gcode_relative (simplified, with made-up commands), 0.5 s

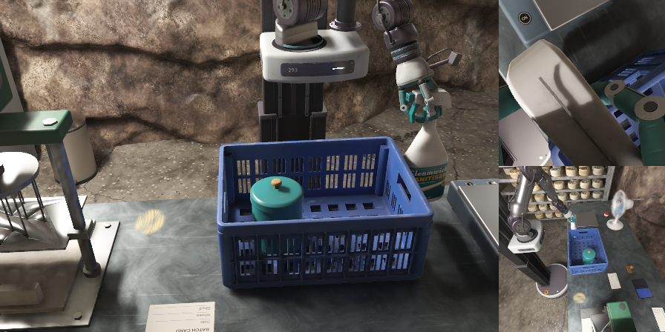R 391 241 1099, 43 31 -85, 55 -83 -2, 25, tips 0 -32 122, 10 6 121, -12 7 121. Camera 1326 -152 1589, -84 1 -54, 3 100 -4

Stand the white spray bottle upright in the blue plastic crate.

G91 G1 X0.7 Y0.0 Z55.1 A0.0 B0.0 C0.0 S10.2
M100 (middle) 1.0 -1.3 -0.8
